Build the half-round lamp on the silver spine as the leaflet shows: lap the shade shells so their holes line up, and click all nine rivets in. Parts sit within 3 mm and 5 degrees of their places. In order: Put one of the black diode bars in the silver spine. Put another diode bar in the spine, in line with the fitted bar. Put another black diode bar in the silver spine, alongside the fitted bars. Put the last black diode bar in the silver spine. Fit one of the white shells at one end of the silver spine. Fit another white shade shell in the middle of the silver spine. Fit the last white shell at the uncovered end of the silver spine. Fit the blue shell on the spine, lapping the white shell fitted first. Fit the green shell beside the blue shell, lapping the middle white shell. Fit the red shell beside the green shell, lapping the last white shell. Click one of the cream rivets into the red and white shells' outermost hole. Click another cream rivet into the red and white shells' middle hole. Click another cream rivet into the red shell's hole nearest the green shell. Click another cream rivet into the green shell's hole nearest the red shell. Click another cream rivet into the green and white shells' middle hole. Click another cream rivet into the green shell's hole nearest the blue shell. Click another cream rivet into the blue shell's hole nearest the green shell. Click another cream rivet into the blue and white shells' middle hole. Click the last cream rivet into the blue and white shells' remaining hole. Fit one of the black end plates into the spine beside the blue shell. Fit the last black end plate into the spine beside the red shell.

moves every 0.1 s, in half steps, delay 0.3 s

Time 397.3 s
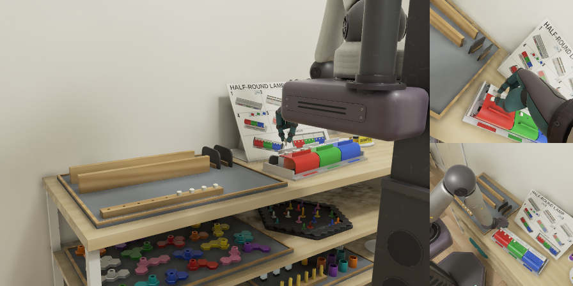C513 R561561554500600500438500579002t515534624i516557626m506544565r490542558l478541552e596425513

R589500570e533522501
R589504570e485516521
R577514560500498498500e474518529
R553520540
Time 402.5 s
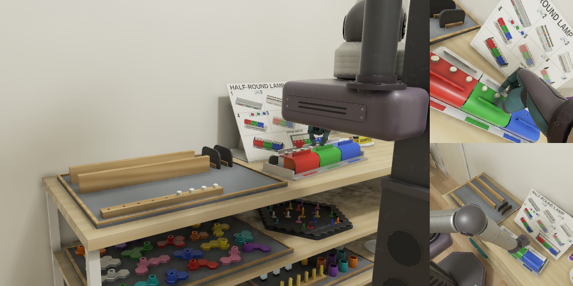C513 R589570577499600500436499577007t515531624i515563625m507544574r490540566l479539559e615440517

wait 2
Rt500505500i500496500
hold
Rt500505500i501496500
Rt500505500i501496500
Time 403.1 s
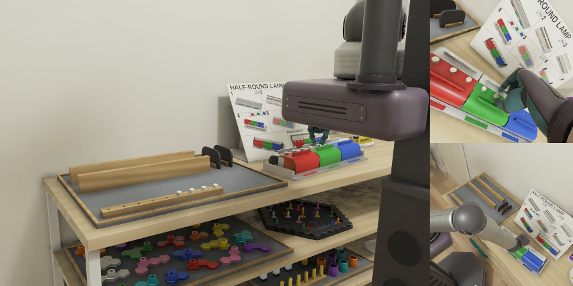C513 R589569577500600500436500577007t515531624i515563625m507544574r490540566l479539559e614439517

Rt500504500i501496500
Rt500504500i500496500
Rt500505500i500496500
Ri500496500
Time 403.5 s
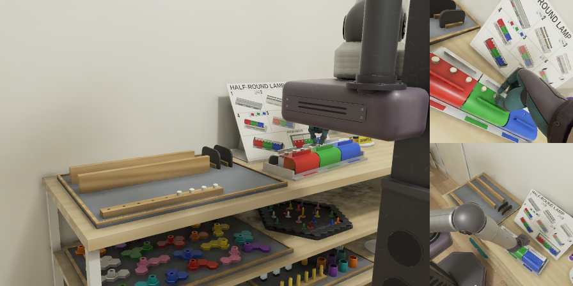C513 R589569577500600500436500577000t515537624i516558625m507544574r490540566l479539559e614439517

R500502498t500502500
R499508496t500506498i501494498m500500499r500500499
R501514496m500500497r500500497l500500497
R503518493
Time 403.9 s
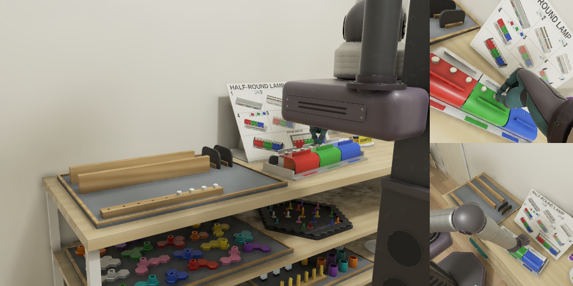C513 R589569577500600500436500577000t515541625i516554626m507544574r490540566l479539559e615439517

R505522493t501510497i502491497m500500497r500500497e517520503
R505528491t501514495i502487495m500500497r500500497l501501498e519524505
R507530491m500500497r500500497l501501498e519526505
R505532491m500500497r500500497l501501498e515524506
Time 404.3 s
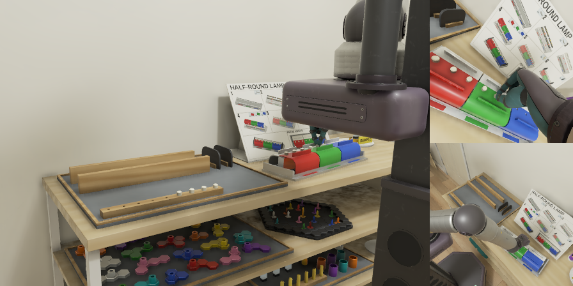C513 R589570577500600501436499577000t515542624i516553625m507544571r490540563l478540557e616440517

Rm500500497r500500497l500500498e511522506
hold
Rm500500497r500501498l500500498
hold
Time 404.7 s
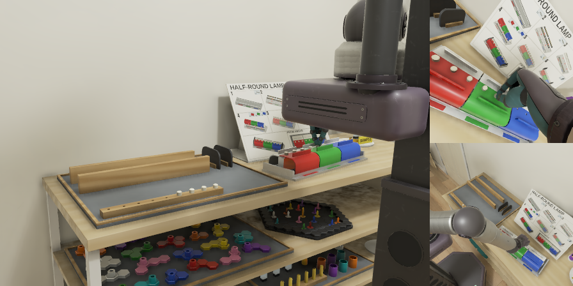C513 R589570577499600502436498577000t515543624i516553626m507544568r490540560l479541554e617441517

hold
R503518495t501510496i502489496
R500508498t501501498i501497498m500500502r499500503l500500502
R500502498t500491500i499506500m500499508r499499504l500499506
R498498498t500488500i499509500m500499506r500499508l500499504
Rt500488501i498510501r500500506
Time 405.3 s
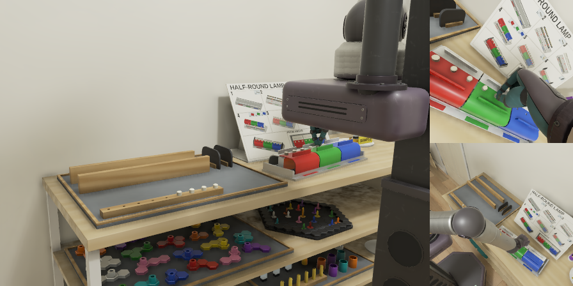C513 R589570577499600502436498577000t515543624i516553626m507544564r491541557l479541552e617441517

Ri498510501m500500502l500500502
R500502498t500498500i499503500e502502502
R500506498m500500502e507508503
R500510498i500498500m499500502l501500501e507510503
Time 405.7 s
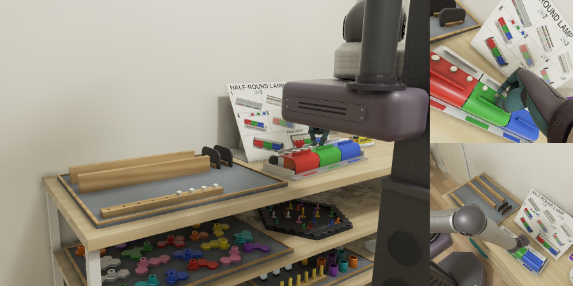C513 R589570577500600500436500577006t515531624i515562625m507543571r490540565l478540557e615440517

R500510498e507510503
Re505510503
Rm500501501l500500501
hold
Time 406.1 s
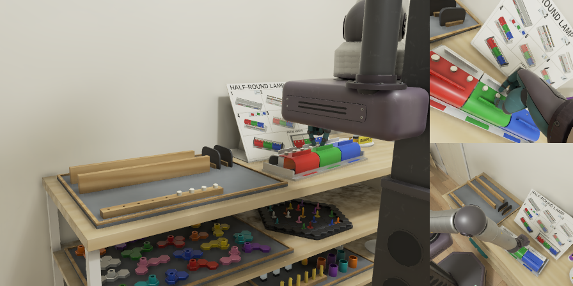C513 R589571577500600500436500577008t515531624i515563626m506543573r490540566l479540559e616442518

Rt500500501
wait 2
Rt500505500i501494500
Rt500506500
Ri501494500
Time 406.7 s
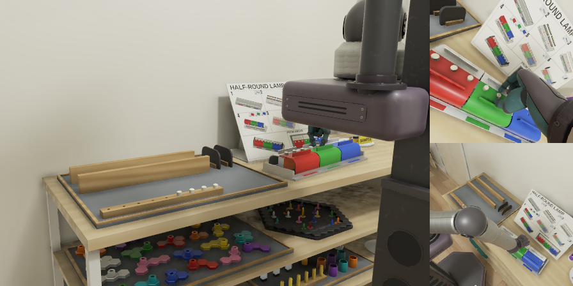C513 R589572577500600500436500577007t515532625i515563626m506544574r490540566l479540560e616442518

Rt500502499i500497499
Rt501506498i501493498m500500498r500500499l500500499
Rm500500497r500500497l500500498
Ri501494498m500500497l500500497
Rm500500497r500500497
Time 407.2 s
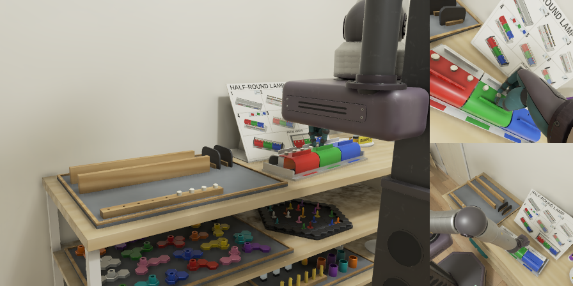C513 R589572577500600500436500577002t515534625i516559626m506544574r490540566l478540559e616442518

R502498498
Rm500500497r500501498l501500498
R500496498
hold
hold
